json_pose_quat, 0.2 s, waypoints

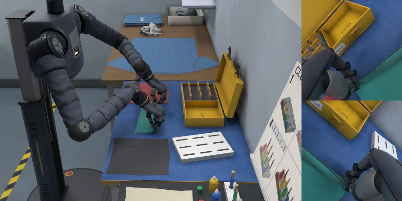R 483 -84 43, 0 0 -100, 99 14 0, 0, tips 15 32 124, 25 46 124, 7 46 125, -10 43 56, -22 42 51. L 486 122 43, -1 0 -100, -99 14 1, 0, tips 15 -33 124, 23 -46 124, 6 -44 124, -10 -43 56, -22 -42 51. Base. Camera 583 -1496 946, -8 87 -48, 100 8 -1
{"right": {"position": [0.483, -0.084, 0.043], "rotation": [0.001, -0.656, -0.755, 0.002], "gripper": 0.000, "thumb": [0.015, 0.032, 0.124], "index": [0.025, 0.046, 0.124], "middle": [0.007, 0.046, 0.125], "ring": [-0.010, 0.043, 0.056], "little": [-0.022, 0.042, 0.051]}, "left": {"position": [0.486, 0.122, 0.043], "rotation": [0.002, 0.654, -0.757, -0.003], "gripper": 0.000, "thumb": [0.015, -0.033, 0.124], "index": [0.023, -0.046, 0.124], "middle": [0.006, -0.044, 0.124], "ring": [-0.010, -0.043, 0.056], "little": [-0.022, -0.042, 0.051]}, "base": [0.000, 0.000, 0.000]}

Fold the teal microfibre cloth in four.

{"right": {"position": [0.513, -0.084, 0.027], "rotation": [0.000, -0.659, -0.753, 0.001], "thumb": [0.019, 0.065, 0.110], "index": [0.018, 0.033, 0.118], "middle": [0.005, 0.033, 0.116], "ring": [-0.011, 0.042, 0.056], "little": [-0.021, 0.041, 0.051]}, "left": {"position": [0.515, 0.123, 0.027], "rotation": [0.002, 0.656, -0.755, -0.001], "thumb": [0.019, -0.063, 0.111], "index": [0.018, -0.033, 0.118], "middle": [0.004, -0.033, 0.116], "little": [-0.021, -0.041, 0.051]}, "base": [0.000, 0.000, 0.001]}
